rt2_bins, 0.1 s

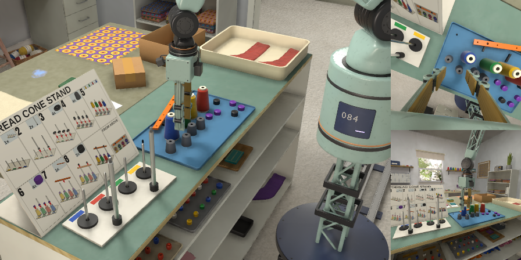R 457 -498 121, 1 0 -100, -96 -27 -1, 67. Base. Camera 1592 202 931, -73 -42 -54, -50 87 1

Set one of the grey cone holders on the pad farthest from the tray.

0 125 129 121 128 128 128 158 128 128 128
